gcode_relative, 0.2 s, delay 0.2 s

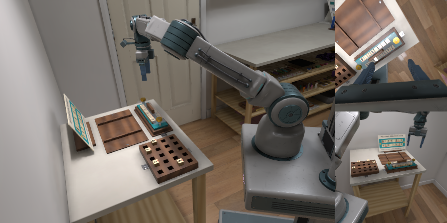R 599 -273 206, 2 1 -100, 10 -99 -1, 80. Base. Camera 243 714 615, 23 -83 -51, -97 -22 -8

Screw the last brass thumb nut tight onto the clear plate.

G4 P0
